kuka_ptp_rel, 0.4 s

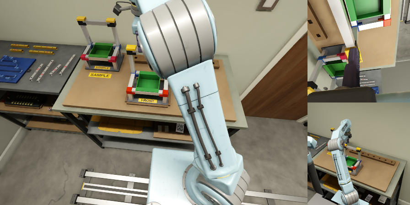R joints -57 31 -42 73 -11 101 75, 516 286 339, 0 0 -100, -100 -1 0, 70. Torso joints 534. Base. Camera 9 192 658, 54 6 -84, 10 -99 0

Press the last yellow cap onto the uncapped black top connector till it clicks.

PTP_REL {A1 -0.93, A2 -2.96, A3 -0.62, A4 3.72, A5 -0.96, A6 -1.22, A7 -0.08}
GRIP(72.0)
